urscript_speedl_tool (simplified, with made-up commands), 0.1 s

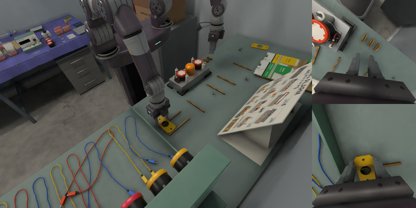R -55 598 417, 1 100 0, 75 -1 67, 51. L 267 517 829, 0 100 0, 44 0 90, 26. Base. Camera 618, -10 75 65, 99 13 0

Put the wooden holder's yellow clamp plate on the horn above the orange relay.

right: speedl(in_tool([-0.004, 0.001, -0.045, 0.00, 0.00, 0.00]), a=5)
right: rq_move(144)
left: speedl(in_tool([0.000, 0.000, 0.000, 0.00, 0.00, 0.00]), a=5)
left: rq_move(183)
set_base([0.000, 0.000, 0.00])
